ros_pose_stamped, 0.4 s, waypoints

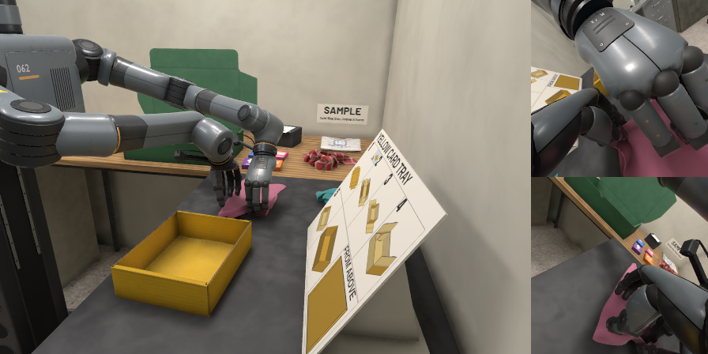R 549 60 46, 5 4 -100, -6 100 3, 43, tips 17 17 124, 26 76 125, 6 77 125, -15 77 121. L 637 41 32, -1 -1 -100, -1 100 -1, 0, tips 16 -37 125, 24 -53 126, 6 -52 126, -13 -47 121. Base. Camera 803 -809 444, -15 92 -35, 99 16 1
right_pose: {position: {x: 0.5492, y: 0.0600, z: 0.0462}, orientation: {x: -0.031, y: 0.999, z: 0.017, w: 0.025}}
right_gripper: {position: 0.0431}
right_thumb: {thumb_x: 0.0166, thumb_y: 0.0169, thumb_z: 0.1238}
right_index: {index_x: 0.0262, index_y: 0.0764, index_z: 0.1245}
right_middle: {middle_x: 0.0056, middle_y: 0.0765, middle_z: 0.1245}
right_ring: {ring_x: -0.0153, ring_y: 0.0769, ring_z: 0.1214}
left_pose: {position: {x: 0.6372, y: 0.0409, z: 0.0317}, orientation: {x: 0.004, y: -1.000, z: 0.003, w: 0.003}}
left_gripper: {position: 0.0000}
left_thumb: {thumb_x: 0.0162, thumb_y: -0.0371, thumb_z: 0.1248}
left_index: {index_x: 0.0240, index_y: -0.0531, index_z: 0.1257}
left_middle: {middle_x: 0.0056, middle_y: -0.0524, middle_z: 0.1263}
left_ring: {ring_x: -0.0126, ring_y: -0.0472, ring_z: 0.1209}
base: {forward: 0.0000, left: 0.0000, turn_left: 0.000}

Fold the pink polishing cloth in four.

right_pose: {position: {x: 0.5555, y: 0.0637, z: 0.0399}, orientation: {x: -0.064, y: 0.997, z: 0.025, w: 0.037}}
right_thumb: {thumb_x: 0.0163, thumb_y: 0.0170, thumb_z: 0.1240}
right_index: {index_x: 0.0265, index_y: 0.0764, index_z: 0.1245}
right_middle: {middle_x: 0.0056, middle_y: 0.0764, middle_z: 0.1245}
right_ring: {ring_x: -0.0156, ring_y: 0.0770, ring_z: 0.1214}
left_pose: {position: {x: 0.6374, y: 0.0410, z: 0.0314}, orientation: {x: 0.005, y: -1.000, z: 0.002, w: 0.002}}
left_thumb: {thumb_x: 0.0182, thumb_y: -0.0546, thumb_z: 0.1190}
left_index: {index_x: 0.0230, index_y: -0.0419, index_z: 0.1216}
left_middle: {middle_x: 0.0056, middle_y: -0.0454, middle_z: 0.1230}
left_ring: {ring_x: -0.0129, ring_y: -0.0471, ring_z: 0.1209}
